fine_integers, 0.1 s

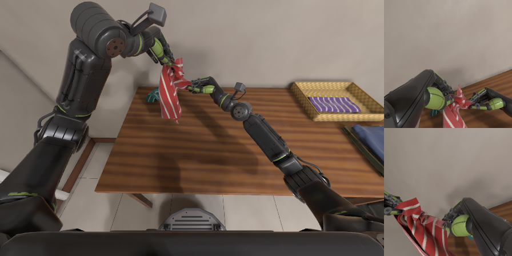R 573 5 1022, 11 99 -7, 98 -10 20, 0, tips 15 40 125, 22 51 126, 4 50 126, -12 46 122, -28 49 109. L 542 73 1139, 33 -39 -86, -94 -2 -35, 0, tips 15 -39 125, 23 -50 126, 4 -49 127, -13 -47 122, -27 -49 109. Base. Head 0 52. Camera 99 0 1354, 61 0 -79, 0 -100 0
57263,534,102169,-12448,-13625,-13956,0,1477,4039,12505,2222,5082,12576,379,4993,12571,-1204,4645,12184,-2795,4863,10941,54211,7310,113914,20673,-21706,8220,0,1491,-3850,12498,2307,-5047,12568,411,-4931,12683,-1269,-4741,12188,-2719,-4911,10923,0,0,0,0,9061

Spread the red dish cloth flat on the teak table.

57120,-3,102991,-13692,-13342,-14305,0,1662,5945,11756,2009,3909,12082,399,4420,12262,-1202,4640,12185,-2783,4945,10940,54226,7659,113735,20596,-21561,8352,0,1711,-5893,11681,2035,-3932,12097,447,-4175,12308,-1266,-4793,12182,-2789,-4951,10916,-1,14,0,19,9049
